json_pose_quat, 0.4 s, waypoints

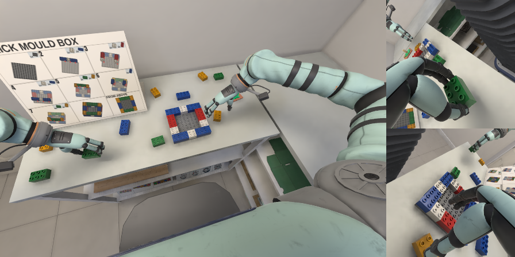R 421 -220 88, 0 0 -100, -3 100 0, 78, tips 13 -6 105, 20 84 105, 5 85 105. L 371 245 83, 1 0 -100, 9 100 0, 41, tips 12 -14 104, 20 -68 105, 6 -69 105. Base. Head -15 53. Camera 138 -19 530, 46 -16 -87, -26 -96 4
{"right": {"position": [0.421, -0.220, 0.088], "rotation": [0.001, -0.017, 1.000, 0.000], "gripper": 0.078, "thumb": [0.013, -0.006, 0.105], "index": [0.020, 0.084, 0.105], "middle": [0.005, 0.085, 0.105]}, "left": {"position": [0.371, 0.245, 0.083], "rotation": [0.003, 0.043, 0.999, 0.000], "gripper": 0.041, "thumb": [0.012, -0.014, 0.104], "index": [0.020, -0.068, 0.105], "middle": [0.006, -0.069, 0.105]}, "base": [0.000, 0.000, 0.000], "head": [-0.270, 0.919]}

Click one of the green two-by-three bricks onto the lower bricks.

{"right": {"gripper": 0.079, "middle": [0.005, 0.086, 0.105]}, "left": {"position": [0.433, 0.106, 0.083], "rotation": [-0.002, 0.009, 1.000, -0.002], "gripper": 0.027, "thumb": [0.016, -0.045, 0.094], "index": [0.019, -0.052, 0.102], "middle": [0.005, -0.054, 0.101]}}
